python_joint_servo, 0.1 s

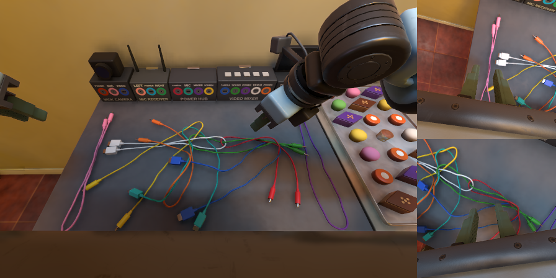R joints 129 45 -89 128 87 -78 46, 444 -121 137, 27 21 -94, 62 -79 0, 30. L joints 151 79 -101 132 -88 89 -127, 419 348 186, 35 0 -94, 1 -100 0, 25. Torso joints 386. Base. Head 0 55. Camera 194 0 428, 57 0 -82, 0 -100 0
right.servo_j([2.258, 0.786, -1.557, 2.227, 1.518, -1.359, 0.806])
right.gripper.move(0.030)
left.servo_j([2.641, 1.384, -1.770, 2.306, -1.532, 1.554, -2.214])
left.gripper.move(0.025)
torso.move(0.386)
base.move(0.000, 0.000, 0.000)
head.move(0.001, 0.964)

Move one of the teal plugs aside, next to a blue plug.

right.servo_j([2.222, 0.676, -1.545, 2.270, 1.505, -1.317, 0.755])
left.servo_j([2.642, 1.384, -1.769, 2.306, -1.531, 1.554, -2.213])
head.move(0.001, 0.963)
